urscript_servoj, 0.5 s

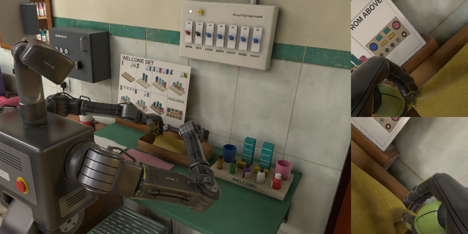R joints 57 35 -51 90 31 -57 36, 657 -170 927, 34 6 -94, 92 18 35, 3, tips 15 40 123, 23 58 126, 5 58 125, -10 43 56, -22 42 51. L joints 82 23 -90 84 30 -56 69, 659 37 927, 34 -5 -94, -92 17 -34, 0, tips 17 -45 122, 23 -59 125, 6 -56 124, -10 -43 56, -22 -42 51. Torso joints 383. Base. Camera -416 -701 1559, 79 48 -39, 53 -85 4
servoj([0.9879, 0.6173, -0.8957, 1.5765, 0.5407, -0.9956, 0.6240]) # right
rq_move(247) # right
set_thumb([0.015, 0.040, 0.123]) # right
set_index([0.023, 0.058, 0.126]) # right
set_middle([0.005, 0.058, 0.125]) # right
set_ring([-0.010, 0.043, 0.056]) # right
set_little([-0.022, 0.042, 0.051]) # right
servoj([1.4248, 0.4032, -1.5647, 1.4635, 0.5276, -0.9744, 1.2047]) # left
rq_move(255) # left
set_thumb([0.017, -0.045, 0.122]) # left
set_index([0.023, -0.059, 0.125]) # left
set_middle([0.006, -0.056, 0.124]) # left
set_ring([-0.010, -0.043, 0.056]) # left
set_little([-0.022, -0.042, 0.051]) # left
set_torso([0.383])
set_base([0.000, 0.000, 0.0000])

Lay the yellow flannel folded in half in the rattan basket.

servoj([0.9486, 0.5833, -0.9029, 1.4894, 0.4787, -0.8870, 0.6177]) # right
rq_move(254) # right
set_thumb([0.018, 0.063, 0.113]) # right
set_index([0.021, 0.044, 0.120]) # right
set_middle([0.005, 0.045, 0.119]) # right
servoj([1.3664, 0.3713, -1.5699, 1.3733, 0.4460, -0.8983, 1.2217]) # left
set_thumb([0.018, -0.064, 0.113]) # left
set_index([0.021, -0.046, 0.120]) # left
set_middle([0.005, -0.047, 0.119]) # left
set_ring([-0.010, -0.042, 0.056]) # left
